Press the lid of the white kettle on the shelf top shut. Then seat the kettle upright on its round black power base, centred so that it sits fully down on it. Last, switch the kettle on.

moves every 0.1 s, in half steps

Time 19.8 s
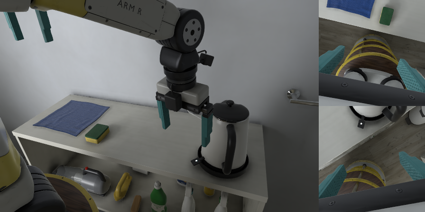C530 R514586361508599510577500436109e441493302 L403534417500600500593500464110e349493353

hold
hold
hold
hold
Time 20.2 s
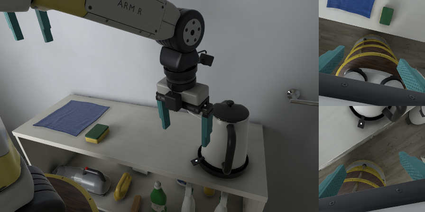C530 R514586361508599510577500436109e441493302 L403534417500600500593500464110e349493353

done
